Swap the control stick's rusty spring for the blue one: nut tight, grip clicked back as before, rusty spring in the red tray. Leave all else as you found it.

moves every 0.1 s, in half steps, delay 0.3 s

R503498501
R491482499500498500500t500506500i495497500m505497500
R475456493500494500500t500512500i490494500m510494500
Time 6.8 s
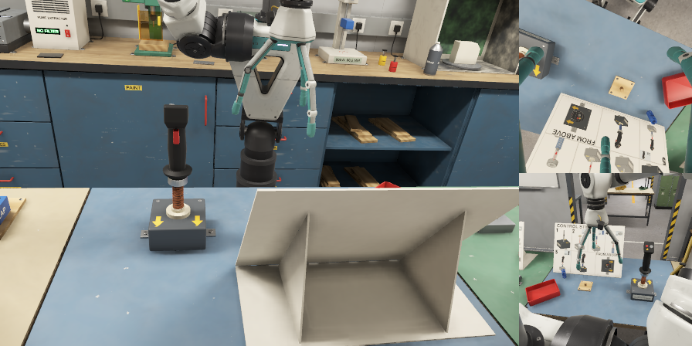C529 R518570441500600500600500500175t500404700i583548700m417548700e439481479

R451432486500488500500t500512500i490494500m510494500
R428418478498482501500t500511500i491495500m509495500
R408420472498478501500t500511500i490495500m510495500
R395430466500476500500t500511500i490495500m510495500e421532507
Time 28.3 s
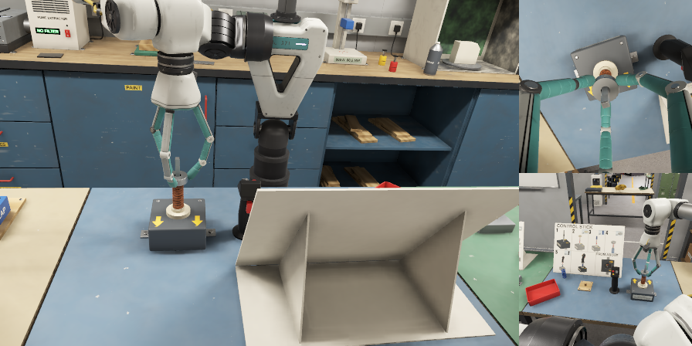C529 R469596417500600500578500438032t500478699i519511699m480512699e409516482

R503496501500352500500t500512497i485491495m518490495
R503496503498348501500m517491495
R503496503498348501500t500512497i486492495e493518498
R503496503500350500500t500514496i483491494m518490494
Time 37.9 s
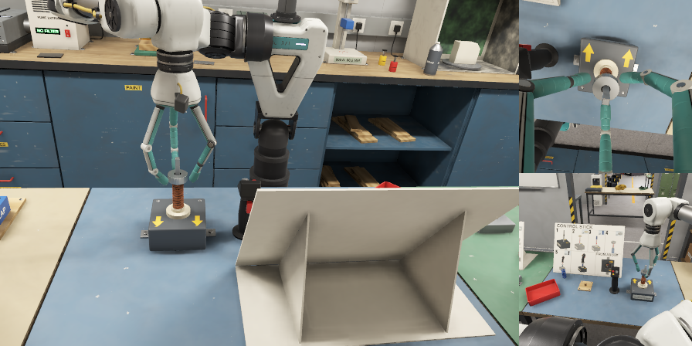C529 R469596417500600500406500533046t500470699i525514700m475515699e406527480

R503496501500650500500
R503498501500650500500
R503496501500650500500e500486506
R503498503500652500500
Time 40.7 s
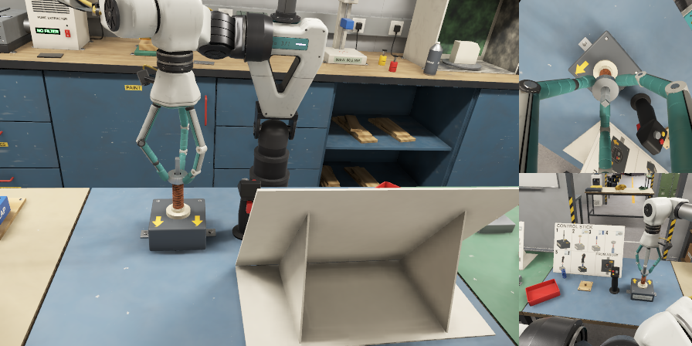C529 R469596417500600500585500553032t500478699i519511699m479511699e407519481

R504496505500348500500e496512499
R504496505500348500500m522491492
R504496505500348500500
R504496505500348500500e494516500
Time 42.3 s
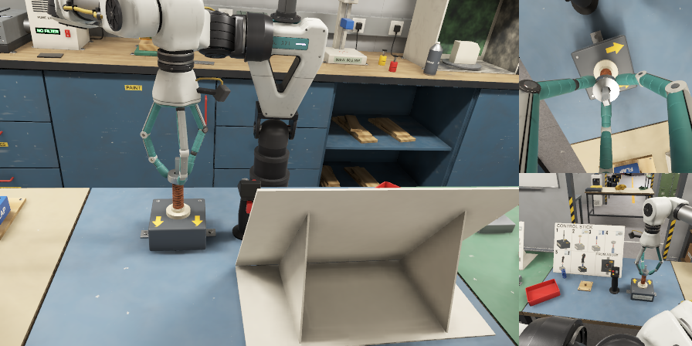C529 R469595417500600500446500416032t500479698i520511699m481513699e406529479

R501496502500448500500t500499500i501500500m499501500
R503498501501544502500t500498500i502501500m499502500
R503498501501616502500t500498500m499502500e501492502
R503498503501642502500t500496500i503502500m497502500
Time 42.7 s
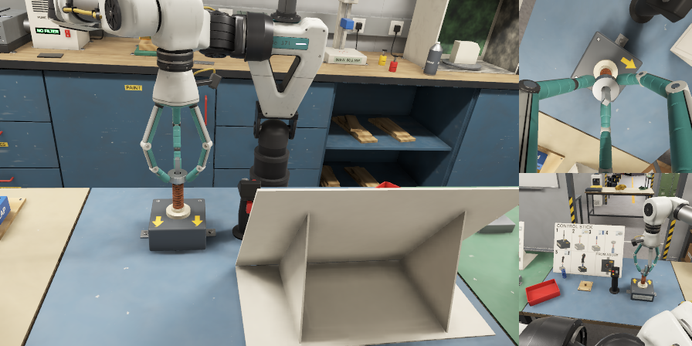C529 R469595417500600500519500402034t500477699i521511700m479512699e405530479

R503496503500650500500t500497500
R501498504500650500500i502502500e497494505
R501498502498652501500t500498501m499500500
R501498502498652501500
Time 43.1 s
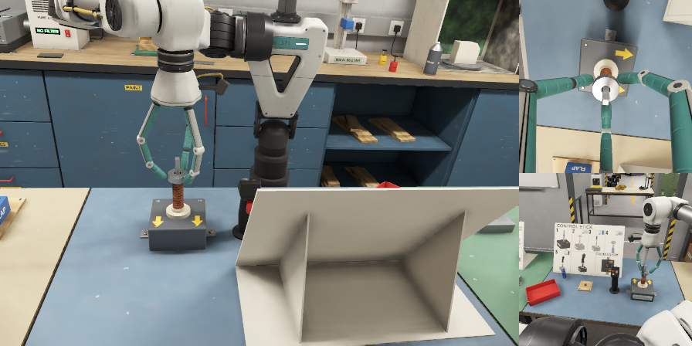C529 R469595417500600501466501406041t500474699i524513700m477515699e406529479

R503496503500652500500m499499500e501488504
R503496503500650500500
R503496503500650500500m499500500
R503498503500650500500
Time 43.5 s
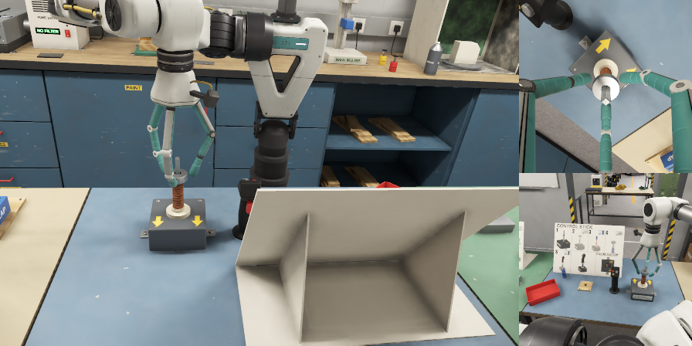C529 R469595417500600500405500468045t500471700i525514700m476515699e406528479

R501498502500652500500e499492504
R501498502500652500500
R503496501501652502500
R503496503501650502500e501488504
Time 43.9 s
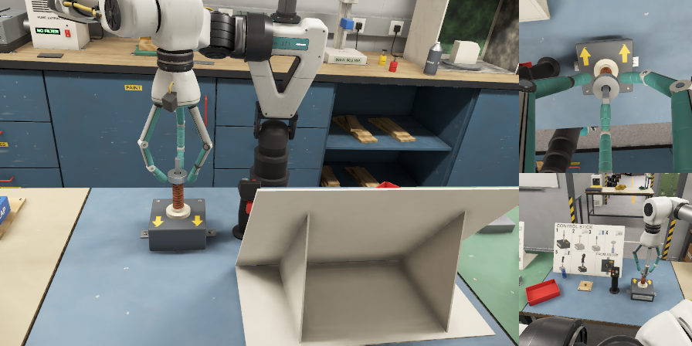C529 R469595417501600500416500554045t500471700i525514700m475515699e406526480

R503498503501650502500
R503498503498650501500e502484506
R503496501498652501500
R503496501500652500500
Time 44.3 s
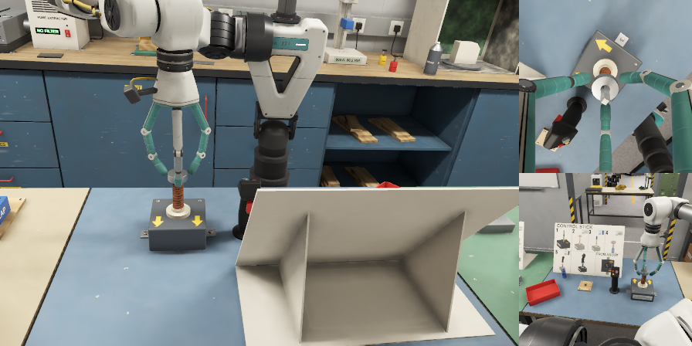C529 R469595417500600500490500599045t500471700i525514700m475515699e406524480

R501498502500652500500e503486503
R501498502500650500500
R501498504500650500500
R503496503500650500500t500503500i497498500m502499500e505486503
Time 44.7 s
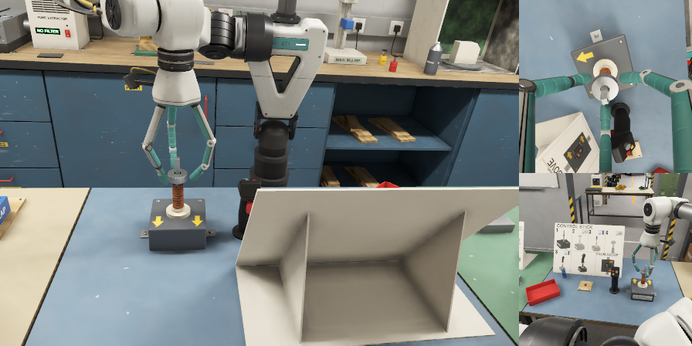C529 R469595417500600500571500570045t500471700i525514700m475515699e407521481

R503498503500652500500t500506500i495497500m507496500
R503498501500644500500i495497500m509495500
R503496501500602500500t500506500i495497500m504498500
Rt500504499i496498499m503497499
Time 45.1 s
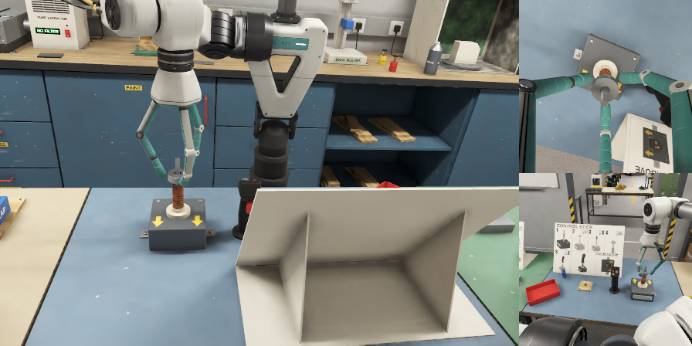C529 R469595417500600500599500488042t500473700i524513700m475514699e408518482

Rt500509497i488494496m510492496
Rt500512496i483492494m514490495
Rm514490495
R501496504500492500500i485492495
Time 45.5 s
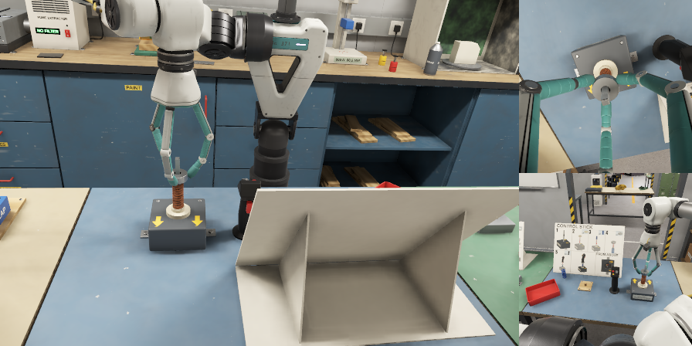C529 R469595417500600500578500438034t500477700i521511700m480513700e409516482

R501496504500454500500e496504501
R501496504500410500500
R503496503500376500500
R503496501500362500500
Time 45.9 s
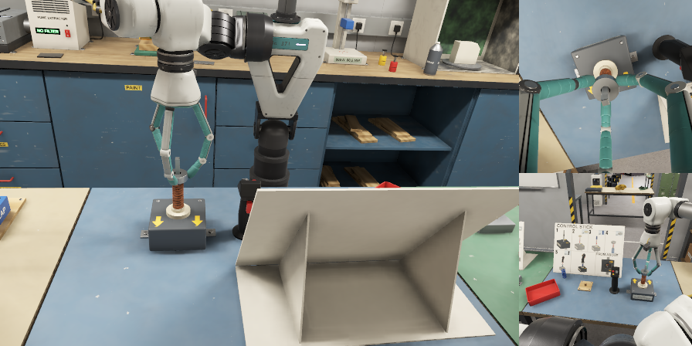C529 R469595417500600500579500438033t500478699i519511700m480512699e409516482

R503496501500358500500i487490495m516493495e493518498
R503496501498358501500
R503496503498358501500
R503496503500358500500e495516497
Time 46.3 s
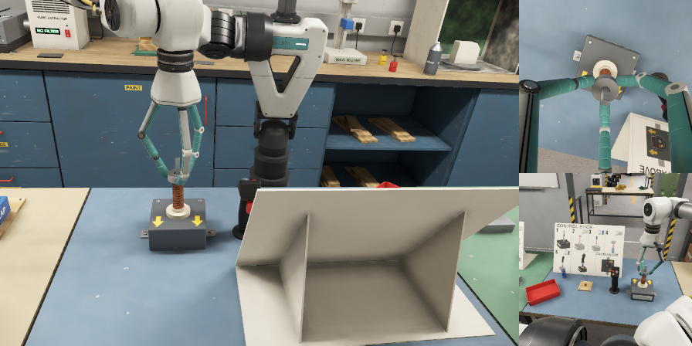C529 R469595417500600500600500495032t500478699i519512699m479511699e408518481

R503496503500358500500
R503496503500358500500
R503496503500358500500e494514500
R503496503500358500500t500513496i484489494m517493494
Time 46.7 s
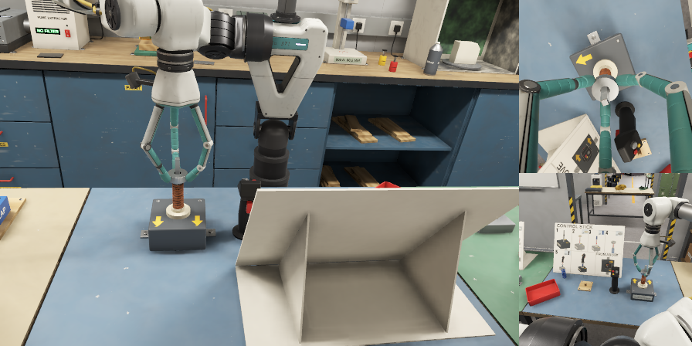C529 R469595417500600500562500578032t500477699i519511699m480511699e407521481

R503496503500358500500t500515495i482488493m519492493
R503496503500358500500t500513496i484489494m517493494
R501496504500358500500t500514496i481488493m518491494e496514499
R501494504500358500500t500511497i486491495m514493496
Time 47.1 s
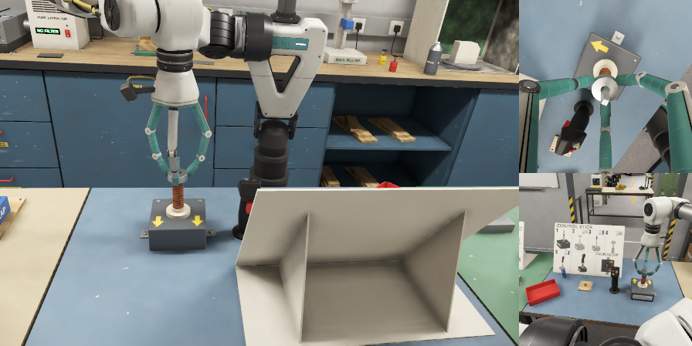C529 R469595417500600500494500600032t500477699i519511699m480511699e407523480

R501496504500358500500i485491495m513492496
R503496503500358500500t500513497i483490494m515491495e494516500
R501498504500358500500t500514496i480489493m517489494
R503498503500358500500t500516496i478488492m519488493e497510499
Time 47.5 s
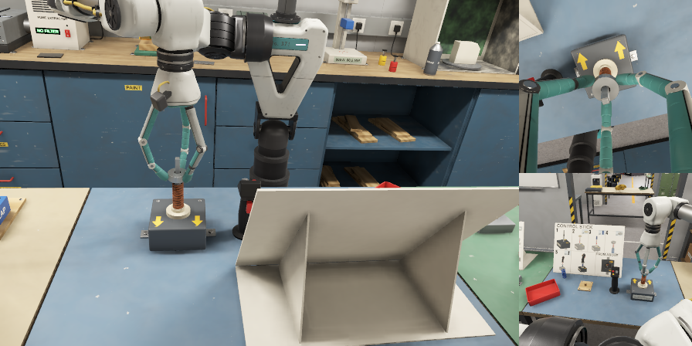C529 R469595417500600500421500562032t500477699i520510699m481512699e406525480

R503496503500358500500
R503496503500366500500
R501492502500404500500
R501488502
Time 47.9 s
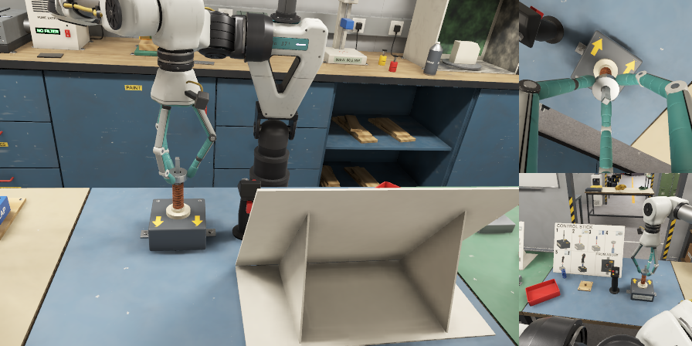C529 R469595417500600500404500472032t500478699i520511699m481512699e406527479

hold
Rt500510497i485491494m513492495
hold
hold
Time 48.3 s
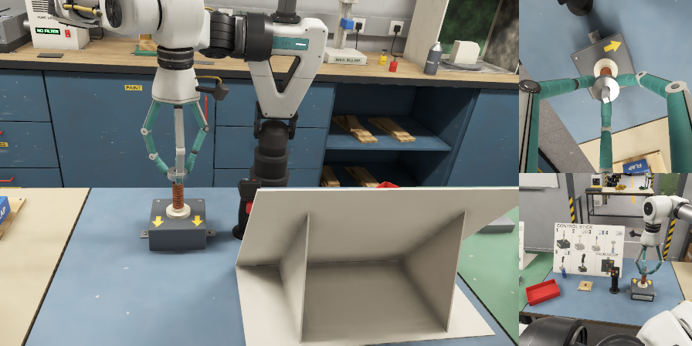C529 R469594417500600500431500428032t500478699i520511699m481512699e406529479

R503472503i485491495m513492496
R503448503e502480506
R503426503e506474505
R499422503e508472504
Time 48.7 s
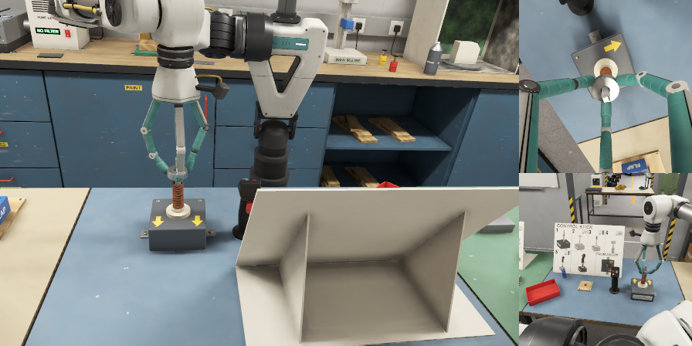C529 R469594417500600500431500427032t500477699i520511699m481512699e406528479

R487428500500506500500e500480508
R470438499500514500500e495484512
R444458494500526500500e482496522
R422478491500538500500e473508527
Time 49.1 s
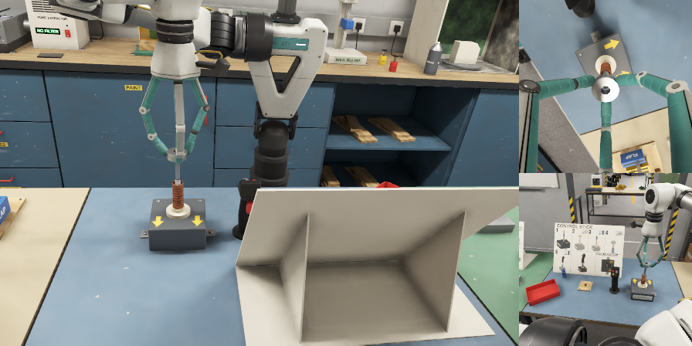C529 R468582417500600500431500428032t500477699i520511699m481512699e407524479

R407494489500544500500e468514531
R404500488500546500500e468518531
R409508491501546502500e472514530
R417518490501546502500
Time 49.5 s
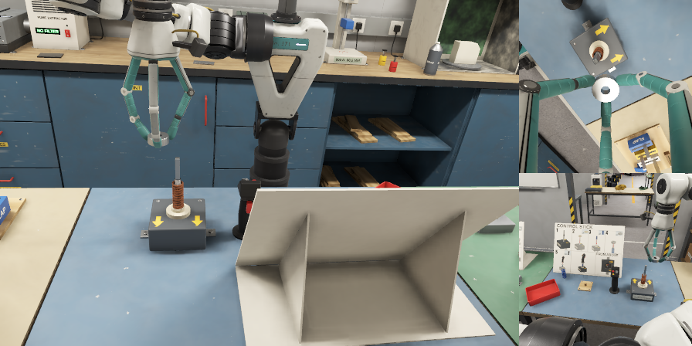C529 R458576415500600500420500440032t500478699i520511699m481512699e405523483

R431534492501546502500
R441550493498546501500
R457576497499548503500
R472596498498546501500
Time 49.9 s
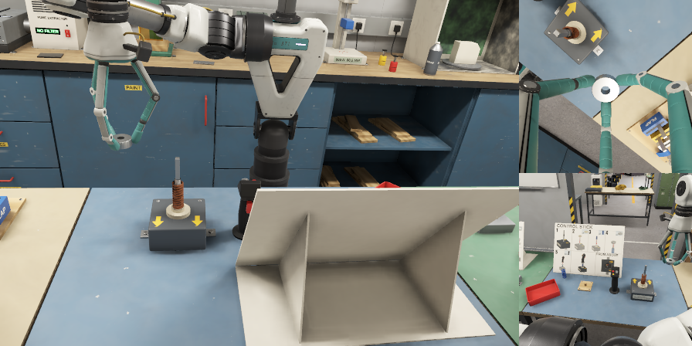C529 R443578413500600501407501464032t500478699i520511699m481512699e400525488

R485614500500546500500
R494626502500546500500
R501632502500546500500e490538503
R503628503498544501500
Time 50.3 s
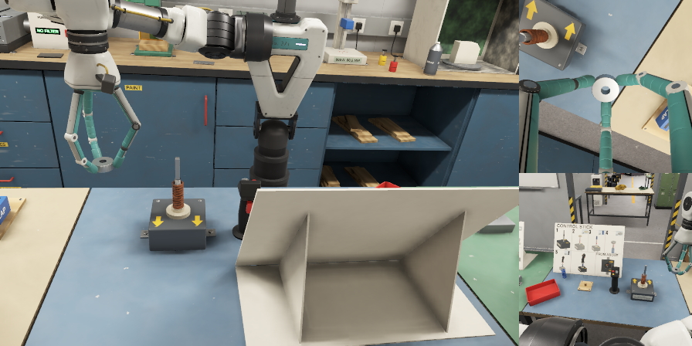C529 R435592412500600500400500491032t500478699i520511699m481512699e396530491

R503608503498538501500t500511497i484491495m514490495
R503582503498530501500t500513496i482489493m516489494
R501548504t500511497i484490495m514490495
Rt500510497i485491495m513492495
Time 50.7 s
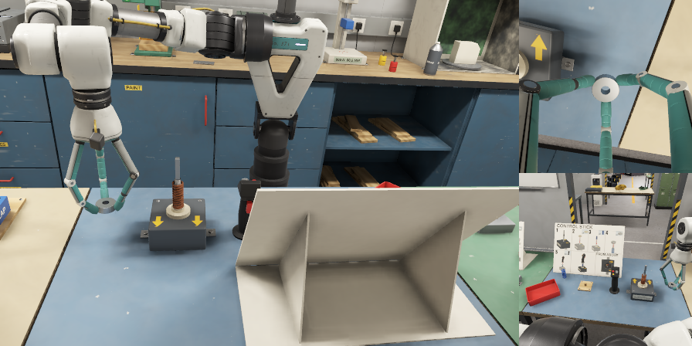C529 R435615412500600500402500518032t500478699i520511699m481512699e394537491

R503502503
R503498503
R503498501
R503500501
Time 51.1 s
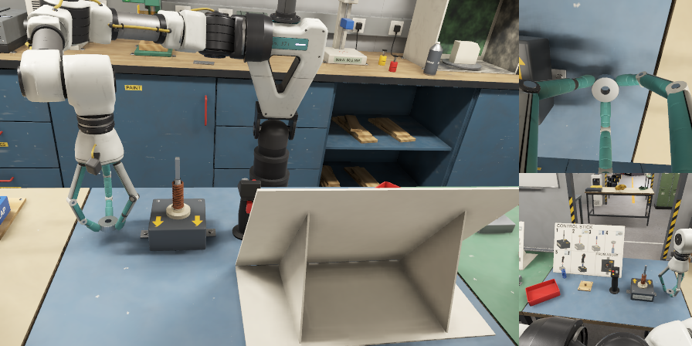C529 R434623412500600500404500528032t500477699i519511699m480511699e394540491

R503510501
R503520503
R501526504
R501522504t500508498i489493497m510494497
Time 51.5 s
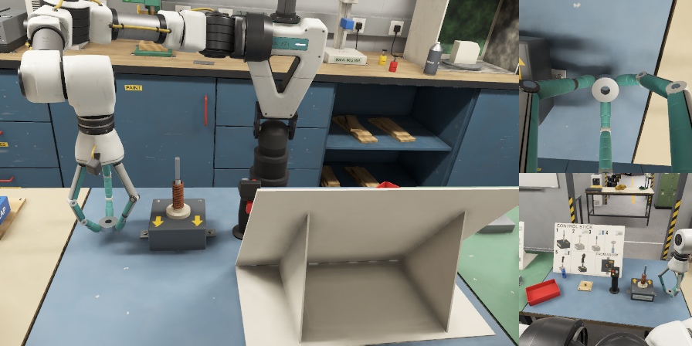C529 R435624412500600500404500528032t500477699i519511699m480511699e394541491

R501512504t500503499i496498499m504498499
R503504503t500499500i501500500m499500500
Rt500499500i501501500m499501500
Rt500498500i501501500m498501500
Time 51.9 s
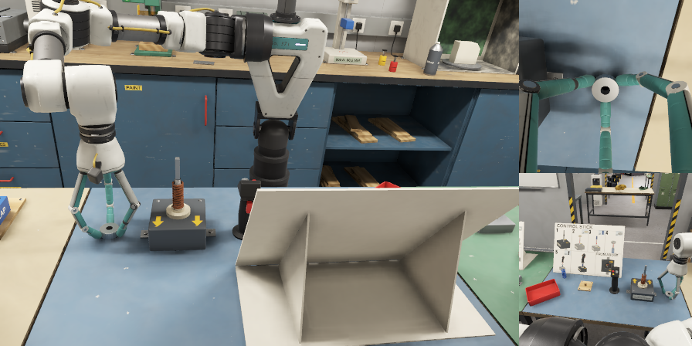C529 R435628412500600500404500528033t500477699i520511699m480512699e394542491

Rt500498500i502501500m498501500
Rt500494500i505503500m495502500
Ri505503500m496502500
Rm497502500
Rm498501500
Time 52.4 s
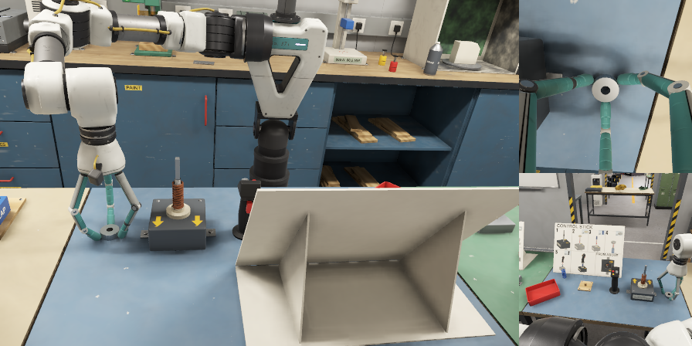C529 R435629412500600500404500528039t500474699i522513699m477513699e394542491

Ri501500500
Rt500499501
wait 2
R501468502t500505500i496498500m503498501
R501436502
R503398501m504498500
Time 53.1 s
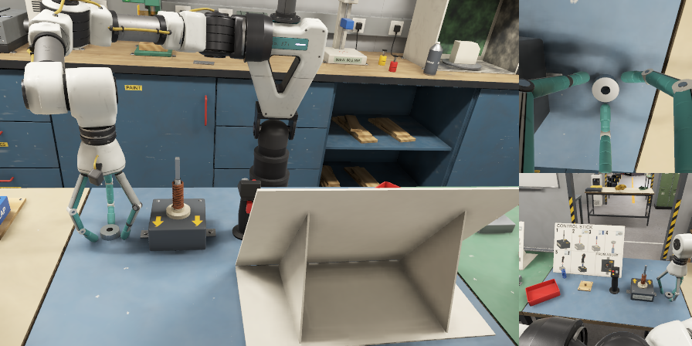C529 R435629412500600500404500528050t500468700i527515699m473516699e394542491

R503378503t500505499i494497499m506497499e504464505
R503368503t500501500i499500500m501499500e505460503
R503364501e508460500
R509364503t500498500e513460494
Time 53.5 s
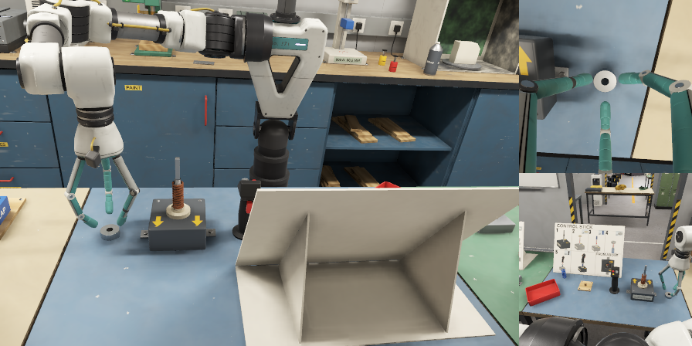C529 R435618412500600500404500528041t500473700i523513699m476514700e394540491

R518368505502500499500e518456490
R546382507
R575400512
R604432518
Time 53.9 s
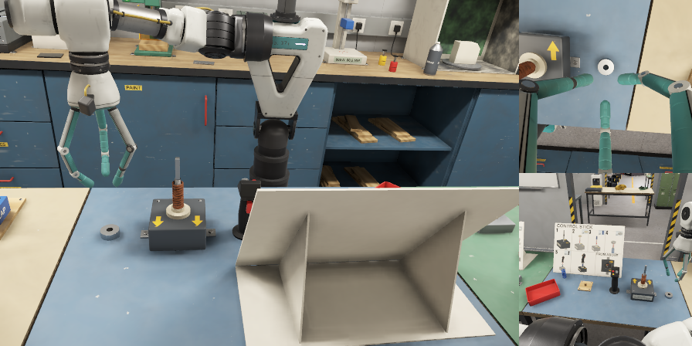C529 R435595412500600499404500528039t500474699i522513699m477513700e395533492

R621462519
R630488520
R625506518e540482460
R595540515
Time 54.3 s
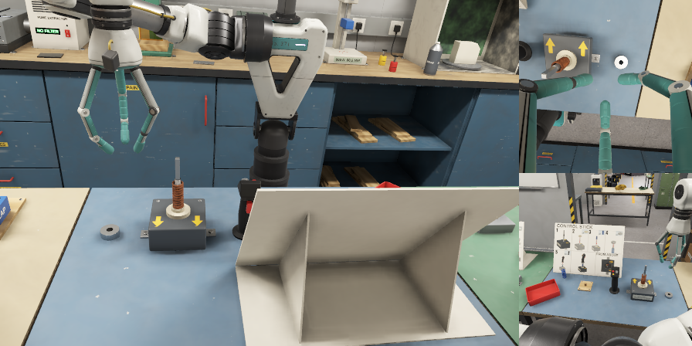C529 R448579414500600500404500528039t500474699i522513699m477513700e400525488

R558570511
R523596507
R506602505
R501590504
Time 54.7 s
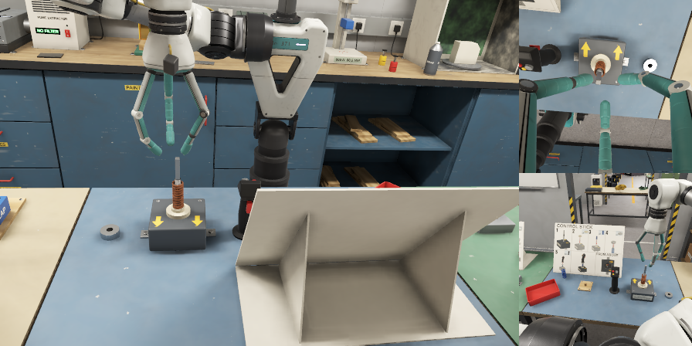C529 R467582416500600500404500528039t500474699i522513699m477513700e407522481

R501572502
R503544503
hold
hold
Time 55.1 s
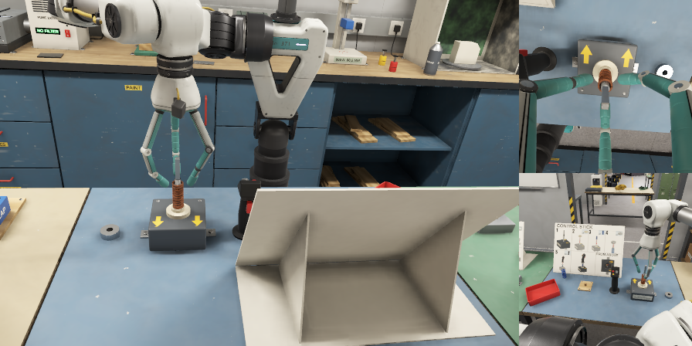C529 R469599417500600501404500528039t500474699i522513699m477513700e406528479

Rt500502500i498498500m503499500
Rt500508500i493496500m508496500
Rt500511500i490494500m511494500
Rt500511500i491495500m509495500
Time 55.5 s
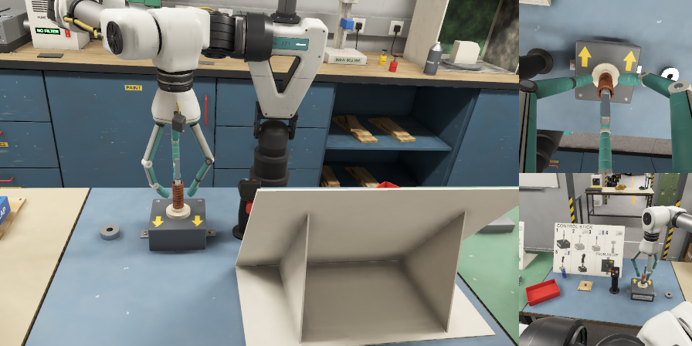C529 R469603417500600500404500528039t500474699i522513699m477513700e405531479

Rt500504499i494496498m506496498
Rt500508497i488493495m513493495
Rt500514494i481489491m520489491
Rt500515494i481489492
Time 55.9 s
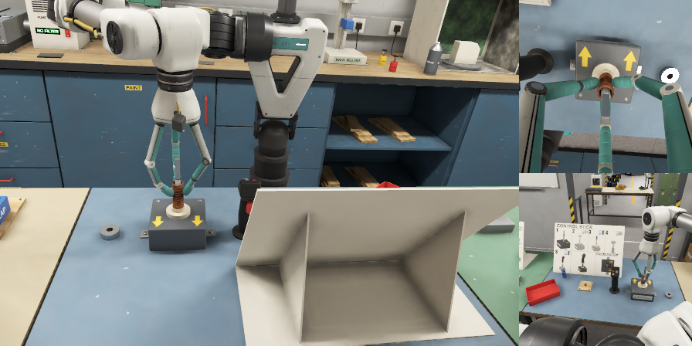C529 R469603417500600500404500528019t500484699i514508700m486508700e405531479

Rm518489492
Rm518488492
Rt500513496
hold
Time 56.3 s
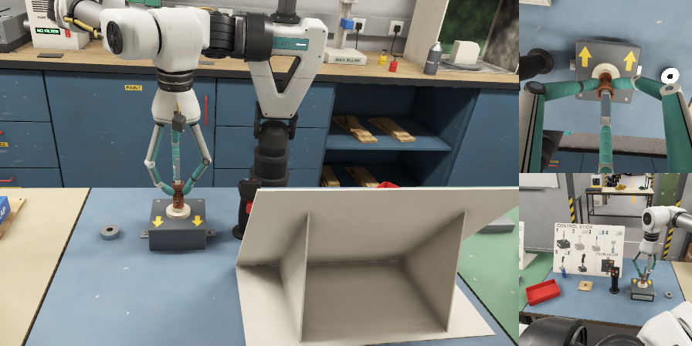C529 R469603417500600500404500528015t500486698i512508698m488508699e405531479

hold
R501470502e501486504
R501442502
R503416501
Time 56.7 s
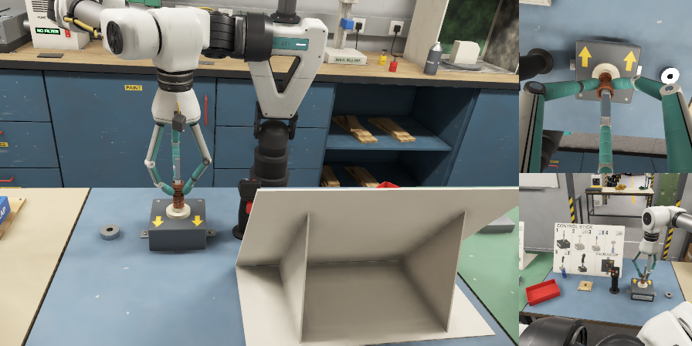C529 R469603417500600500404500528015t500485698i512508698m488507699e405531479

R503408503
R503406503
R501404502i483488493
R501404504e513464502
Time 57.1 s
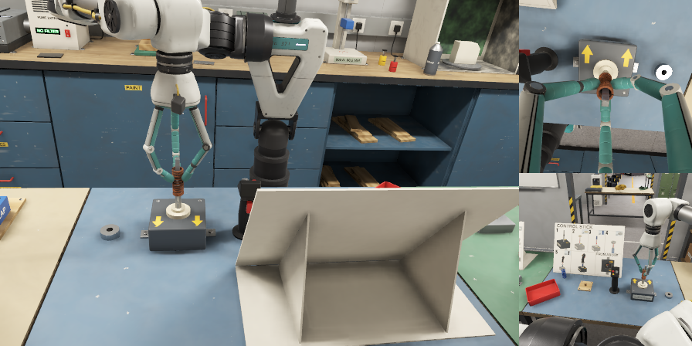C529 R469594417501600500404501528015t500485698i512508698m488507699e406527480

R505406503
R524414509
R549430516
R583454525
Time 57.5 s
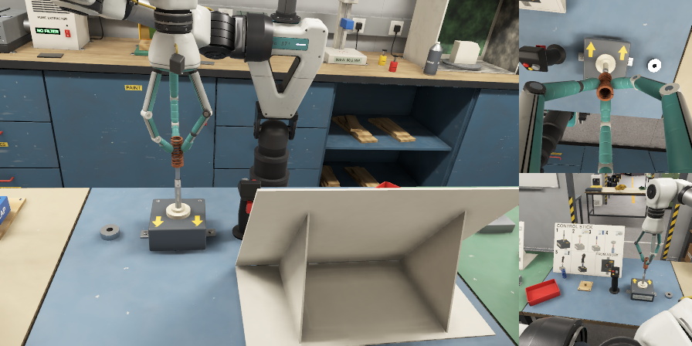C529 R469578417501600500404501528015t500485698i512507698m488507699e408522480

R609478533
R625494539e556474466
R630502541e559474467
R630506541
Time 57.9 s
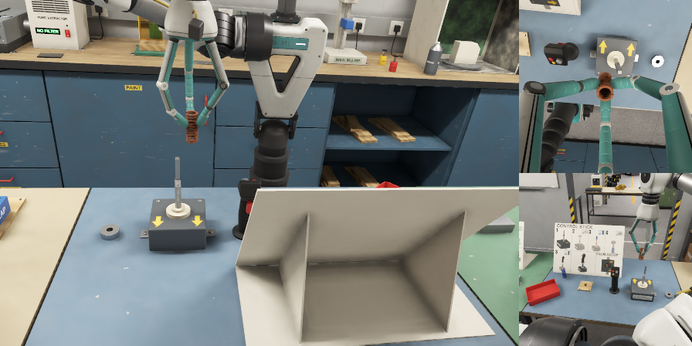C529 R478567419501600500404500528015t500485698i512507698m488507699e413516478

R630510541i483488493m517487492
R628518540
R628526540
R626532541e577494464
